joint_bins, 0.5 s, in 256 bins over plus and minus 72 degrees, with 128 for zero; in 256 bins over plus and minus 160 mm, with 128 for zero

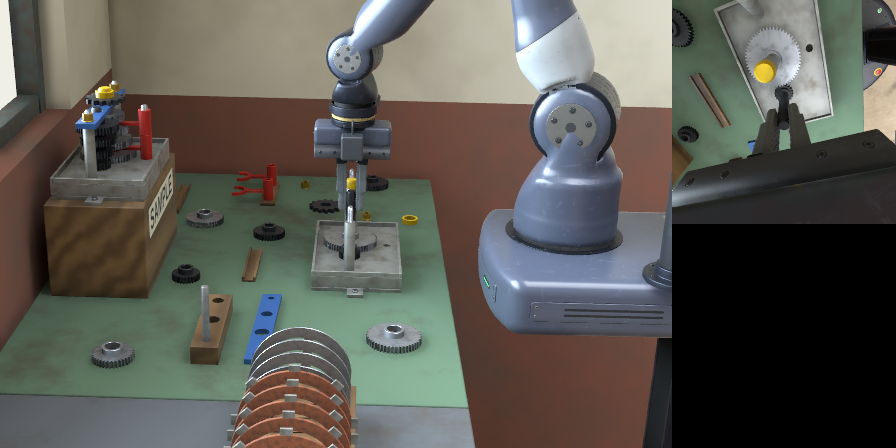R joints 16 25 116 0 39 74, 363 -90 117, 0 0 -100, -100 1 0, 14. Torso joints 575. Camera 368 1437 669, 1 -93 -36, -100 -2 2

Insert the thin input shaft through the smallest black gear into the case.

128 132 129 128 123 128 21 128
